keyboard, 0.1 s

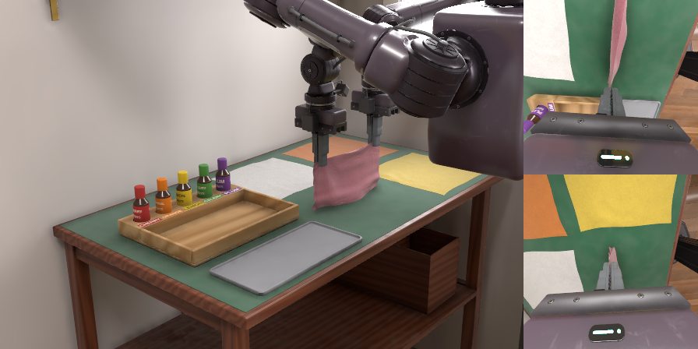R 261 480 1618, 0 100 0, 71 0 -70, 2. L 119 480 1474, 1 100 0, 72 -1 -70, 2. Base. Camera 598, -1 33 95, 100 3 0

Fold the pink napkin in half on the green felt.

R> a5 r3 w5 x2 L> a5 r3 w5 x2
